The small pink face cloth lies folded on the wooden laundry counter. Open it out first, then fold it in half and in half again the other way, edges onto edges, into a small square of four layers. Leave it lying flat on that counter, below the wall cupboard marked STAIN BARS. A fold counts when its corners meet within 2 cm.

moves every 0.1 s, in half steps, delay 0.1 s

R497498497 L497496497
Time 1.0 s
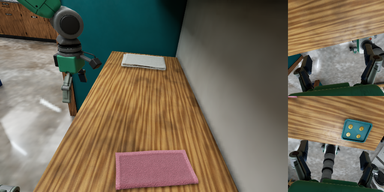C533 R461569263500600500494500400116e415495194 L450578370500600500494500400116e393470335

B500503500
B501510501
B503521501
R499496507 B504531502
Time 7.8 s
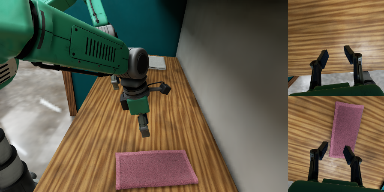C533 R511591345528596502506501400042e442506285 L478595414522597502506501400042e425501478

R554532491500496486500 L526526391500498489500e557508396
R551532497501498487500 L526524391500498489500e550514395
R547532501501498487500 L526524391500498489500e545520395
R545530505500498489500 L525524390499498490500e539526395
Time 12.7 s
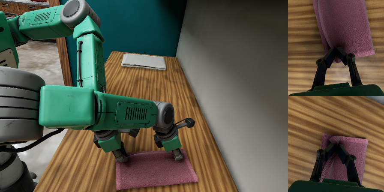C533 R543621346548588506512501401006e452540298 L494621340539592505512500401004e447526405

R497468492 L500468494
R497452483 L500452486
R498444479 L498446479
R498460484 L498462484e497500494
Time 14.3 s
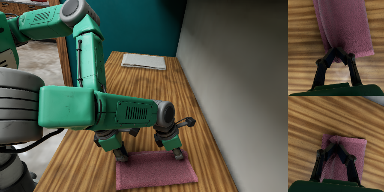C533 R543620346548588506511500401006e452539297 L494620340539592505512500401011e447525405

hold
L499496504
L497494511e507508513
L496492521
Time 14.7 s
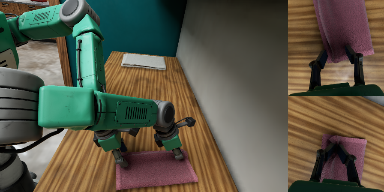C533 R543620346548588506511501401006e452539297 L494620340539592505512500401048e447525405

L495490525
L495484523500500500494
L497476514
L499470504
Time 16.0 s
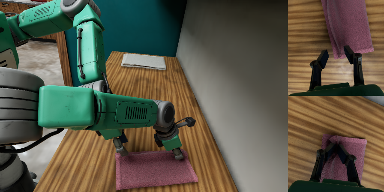C533 R543620346548588506511501401006e452539297 L494612344539592505512500401042e446519410

L501534490
L501538487e510542482
L501530490e508536489
L499526496
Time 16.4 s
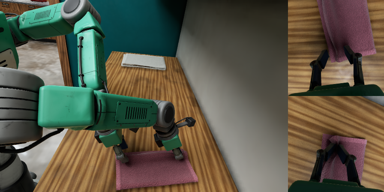C533 R543620346548588506511501401006e452539297 L494618342538592505512500401042e447523408

L497522500
L499512501
hold
L497500503
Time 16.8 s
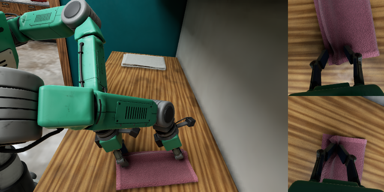C533 R543620346548588506511501401006e452539297 L495622342539592505512500401042e447527406

hold
hold
L497498503
L499496501500500500490
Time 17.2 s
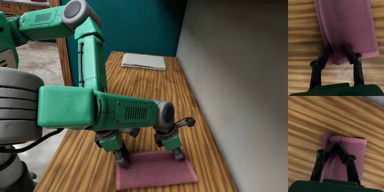C533 R543620346548588506511501401006e452539297 L495622342539592504512500401042e447527406

L499496499
L499496493500500500490
L499496490
L499496490
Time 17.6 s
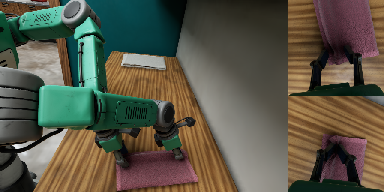C533 R543620346548588506511501401006e452539297 L495622341539592504512500401042e447527406

L499496490501500499490
L499494490500500500490
L499494493500500500490
L499494493500500500490
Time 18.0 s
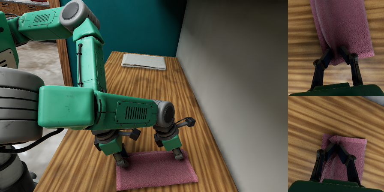C533 R543620346548588506511501401006e452539297 L495622338539592505512500401022e447527404

L497496497500500500494
L497496500500500500494
hold
R496494501 L499494501
R497486497 L499482499
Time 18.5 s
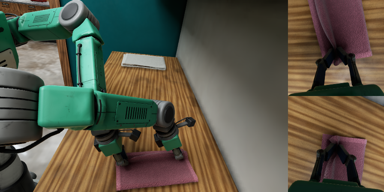C533 R543620346548588506511501401006e452539297 L495621337538592505512500401006e447528403

R497476492 L500468494
R498458484e497482492 L499452490e497488503
R498448479 L499446490e497488503
R498460484 L499460493e499494501
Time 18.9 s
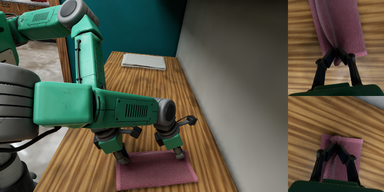C533 R543615344548588506511501401006e452536295 L495616336539592505512500401006e446525403

hold
hold
hold
hold
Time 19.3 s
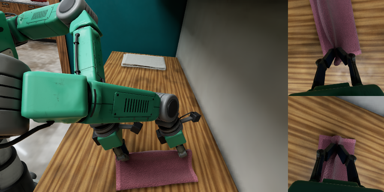C533 R543611342548588506512501401006e451533293 L496611335538592505512500401006e445523403

hold
hold
L497496503
hold
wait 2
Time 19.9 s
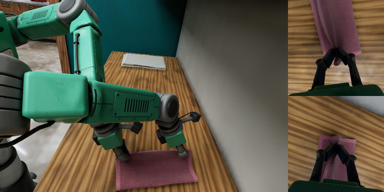C533 R543611342548588506511501401006e451533293 L495611335538592505512500401006e445523403

R486482492499508501500 L484480507499508501500
R476464482499516504500 L473464513500518503500
R463448475499526507500 L462448521500526506500
R453446473500532511500 L455442526500532508500e502464561
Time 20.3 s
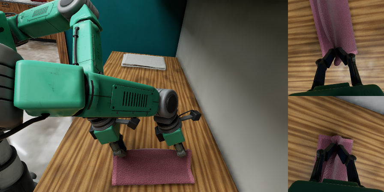C533 R541608340547588503506500400006e450528292 L493608336538593502506500400006e445520406

R449446475500536511500 L455442534500534508500e503468571
R446448478501538510500 L455450540500536508500e502474572
R443452483503538511500 L455454543501536510500e501480574
R441456486503536511500 L458456546503536508500e499484572
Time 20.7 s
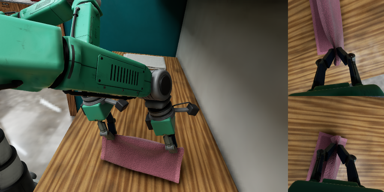C533 R530596334539592492478501403006e446516290 L483596343531595493478500402006e445511420

R439458488503536511500 L459460547503538508500e498488571
R436460491503538511500 L461462548504538510500e498492571
R435462495506538511500 L461462551506536508500e498498568
R432462498506536511500 L464462551506536508500
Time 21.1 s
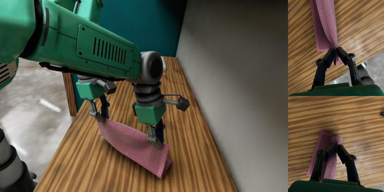C533 R517588331529595485453501412006e441506288 L475588353523597488453500412006e443507435

R431464499506536511500 L465466550506536508500
R429464500506538508500e476466499 L466466548504536507500
R426466503506538508500e473464499 L469466548506536506500
R425466508509538508500e473466496 L469466548507536507500
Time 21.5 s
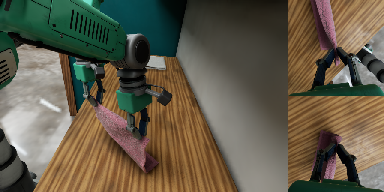C533 R503581331519597483431501428006e436497286 L468581363515598486431500428006e441505449

R425466508509538508500 L471468547509536506500
R425468508509536508500 L472470545509536506500
R422468510510536507500 L473468544509536506500
R421468512510536507500 L475468543509536506500e492508537
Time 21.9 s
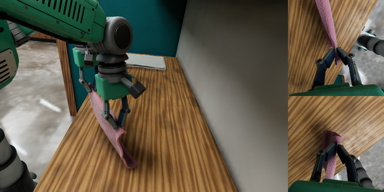C533 R488575333509599486414501448006e429489284 L462574374508599488414500448006e438505460

R422466513510536504500 L476468538509536503500e492508531
R425466516510538504500 L480468537509536503500e492506526
R429468515510538504500 L487468533509536503500
R438468512510536504500e480486472 L495466525509536503500
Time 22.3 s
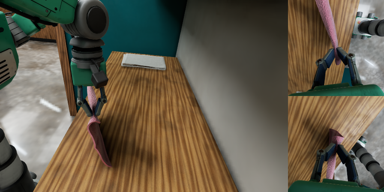C533 R474569335504599490405501470006e420481281 L458569381503600492405501470006e435506467

R448466507511534503500e490496459 L504468518510536501500
R458468503511534503500e493500459 L513468513510534501500
R469472500509526503500e494504469 L514474506507526501500
R480478500506518500500e498506479 L511480503506518500500
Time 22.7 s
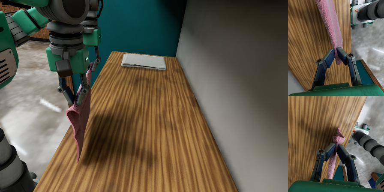C533 R462562338500600498400500498006e415478274 L459562386500600498400500498006e435505468

R490488499503510500500 L504488501503510500500
hold
hold
hold
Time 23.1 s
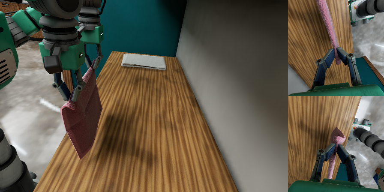C533 R460560338500600500400500504006e414478271 L461560386500600499400500504006e435505467

R497496500
hold
L499496496
hold
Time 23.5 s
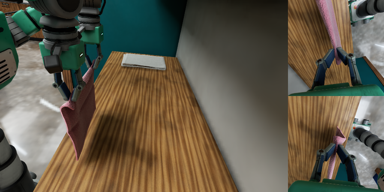C533 R460560338500600500400500504006e414478271 L461560386500600499400500504006e435505467

hold
L499498499
hold
hold
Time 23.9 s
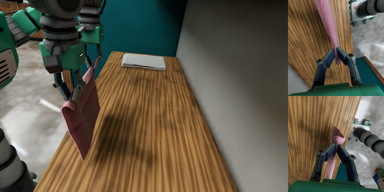C533 R460560338500600500400500504006e414478271 L461560386500600500400500504006e435505467

B500503500
B500511500
B500523500
B500536499
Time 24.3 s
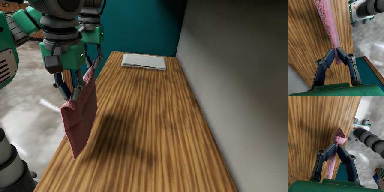C533 R460560338500600500400500504006e414478273 L461560386500600500400500504006e435505468

B501547499
B501556499
B500562500
B500564500
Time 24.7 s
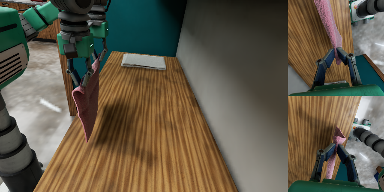C533 R461560361500600500400500504006e415478293 L462560409500600500400500504006e435506489

B501564499
B501562499
B500558499
B500551500
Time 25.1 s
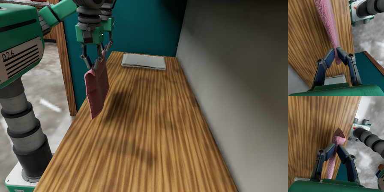C533 R461560389500600499400500504006e415478319 L462560437500600499400500504006e437505515

B501542500
B501531500
B500519500
hold
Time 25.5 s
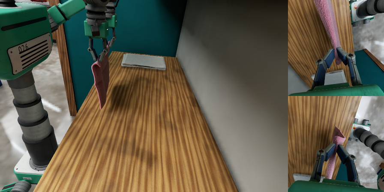C533 R462560406500600499400500504006e415478336 L463560454500600499400500504006e438505532

hold
hold
hold
hold
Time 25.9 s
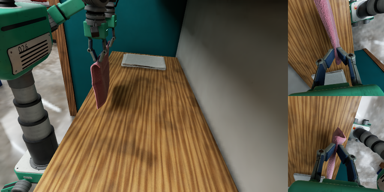C533 R461560403500600500400500504006e415478337 L462560452500600500400500504006e438505532

hold
hold
hold
hold
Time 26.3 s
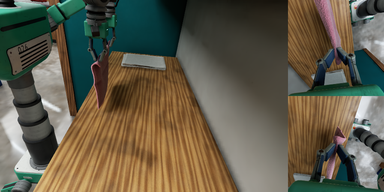C533 R461560406500600500400500504006e415478339 L463560454500600499400500504006e437505535

hold
B500500500
R503498497500500497500 L503496497500500497500
R521496496500500489500 L521496496500500489500
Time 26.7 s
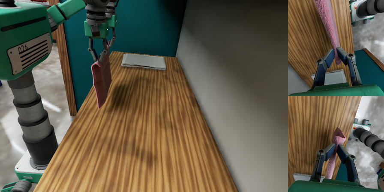C533 R462560405500600500400500504006e415478339 L463560454500600499400500504006e437505535

R542496494500498480500 L544496495500498480500
R565496491500498472500 L564496490500498472500
R579496488500498466500 L576496488500498466500e507500484
R588496485500498463500 L585496488500498463500e510504484
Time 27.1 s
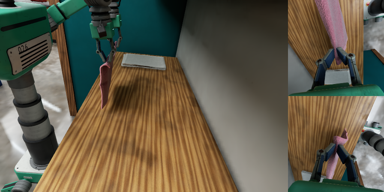C533 R473560404516599499401516503006e415478340 L474560452516599499401516503006e437504533

R592496487500498463500 L590496488500498463500e510504482
R599496488500498463500 L598496489498498462500e511504477
R605496491500498463500 L605496491498498462500e514510477
R607496494498500465500 L607498494500500466500e518516476
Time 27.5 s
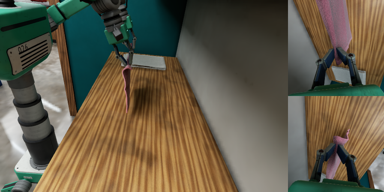C533 R493560402540592500408540502006e416478344 L494559450541591499409541501006e439504529

R607498494500500469500 L609498495500500469500e521520473
R609500495500500472500 L607500496500500472500e522524472
R599504496500500477500 L598506498500500477500e524528473
R566520498 L566520498
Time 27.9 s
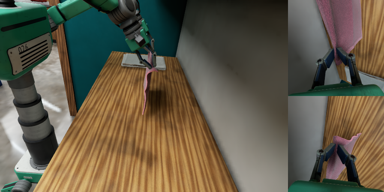C533 R516560401558581499419558501006e422482351 L517560449558581500419558501006e443507524

R527538498500500503500 L525538500500500503500
R475558500500500520500 L475558500500500520500
R438570500502500530500e524526484 L438570500500500531500e514532506
R422576499502500535500e523528483 L424576501500500534500e514536508
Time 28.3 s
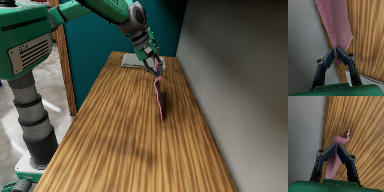C533 R521568401555584499416555501006e429488352 L521568449555584500416555501006e446512521

R424578501500500537500e528536483 L424578501500500537500e514540506
R426580501502500538500e532542484 L426582501502500538500e516542501
R428580499502500538500 L429580500500500540500e517544500
R426580501500500540500 L428580499500500540500e516546501
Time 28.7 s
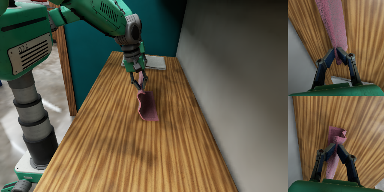C533 R503588401528596500404528502006e434494349 L504588449528596500404528502006e448519523

R428578499499500538500 L426576501500500537500e517550497
R428578499500500537500 L428578502500500537500e516554498
R429576500502500538500 L429576500500500537500e516556496
R432572500502500535500 L432572500502500535500e514554491
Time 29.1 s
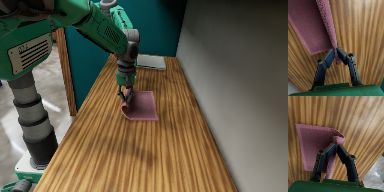C533 R490603401504600500400504501006e440503347 L491603449505600500400505501006e451529524

R438566500500500531500 L438566500502500533500e513554490
R445550499502500524500 L446550500500500525500
R455534500500500517500 L455534500500500517500
R459524499500500511500 L460524500500500511500
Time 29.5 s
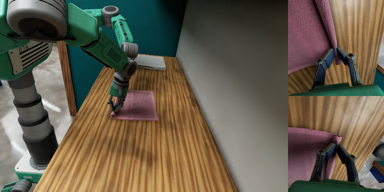C533 R477618401480598501402480501006e446514346 L477618450480598500402480501006e453538523

R466518500500500508532 L466518500500500508532
R480508500 L480508500
hold
hold
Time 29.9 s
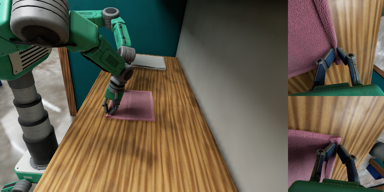C533 R471622402475597501403475501008e447516345 L472621450476597500403476501006e454541523

hold
hold
R496496499 L494496500
R487496499 L486494500
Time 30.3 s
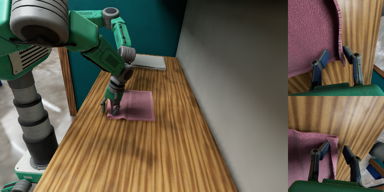C533 R471621402475597501403475501038e447516345 L472621450476597501403475501038e454541523

R479492499 L477492500
R475488500 L475488500e499502507
R476484499500500497497 L476484502500500497497
R482480496500500489500 L483480503500500489500
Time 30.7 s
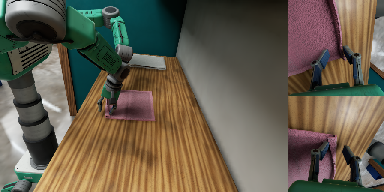C533 R467620401476597501403476501038e446514345 L468620450476597501403476501038e453540525

R487474493500500480500 L489474506500500480500
R489470492500500475500 L489470509500500475500
R491470492498500473500 L490470510500500475500
R493474493500500477500 L493474507500500477500
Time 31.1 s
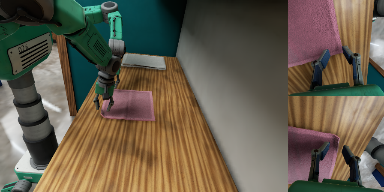C533 R465616400488599501401488501035e441505344 L466616451488599500401488502035e451534528

R494482494501500484500 L496482504498500484500
hold
R499496499 L497496500
hold
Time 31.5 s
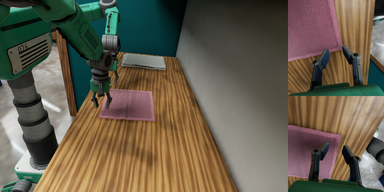C533 R464612399500600501400500502035e436497346 L465612452500600500400500502035e449529530

hold
L497498500501500499500
hold
R499498496
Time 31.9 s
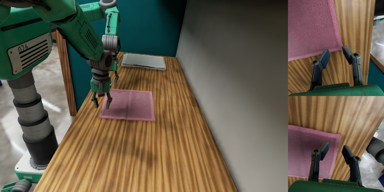C533 R464612399500600501400500502035e436498346 L465612452500600500400500502035e449529530

R499498496499500499500 L499496499
hold
hold
hold
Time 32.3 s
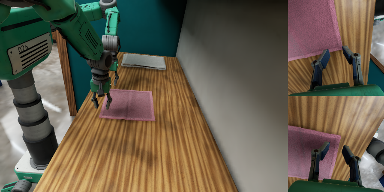C533 R464612399500600500400500502035e436497346 L465612452500600500400500502035e449528530

R496518499500496500500e509512511 L491518497500496500500e504520499
R493538501500494500500e517520520 L486538497500494500500e508530494
R493544501e520526520 L483544497e510530493
R494536500500498500500e518524515 L487536499500496500500
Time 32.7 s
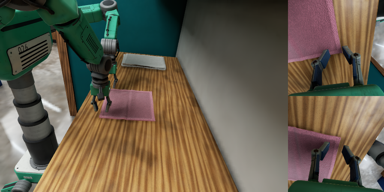C533 R464617399500600500400500499035e438499349 L464617452500600500400500499035e450531530

R493530499e516522513 L490532499
R496524499501498499493e513518510 L494524500500500500493
R501512499 L500512500
R503504500500500500486 L503504500500500500486
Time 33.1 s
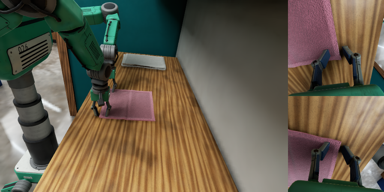C533 R463624399501600500400501498035e440502352 L462624452500600500400500498035e451535528

R506504500 L506504500
R506504500500500503480 L507504499500500500481
R504502499 L506502500
R504502499500500500492 L506502500499500501493
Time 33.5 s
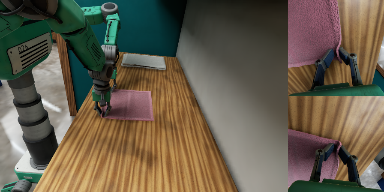C533 R465624399500600500400500498012e441503352 L464624452501600500400501498013e451535528

R506500500500500500492 L506500500500500503493
R506500500 L507500501
hold
hold
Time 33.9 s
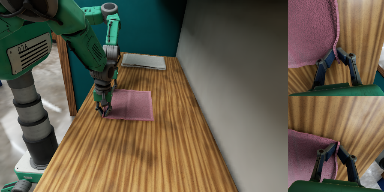C533 R466624399500600500400500498005e441504351 L465624452500600500400500498005e452536528

hold
R501498499 L500498500
R504486499 L503486500
R507474499 L506474500
R504476499 L506476500
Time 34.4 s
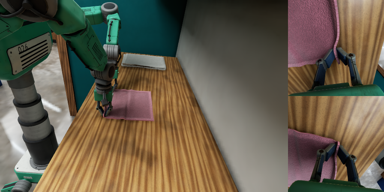C533 R467623399500600500400500498005e441504350 L466623452499600500400499498005e451535528

R499486499500500500495 L500486500499500499495
hold
hold
hold
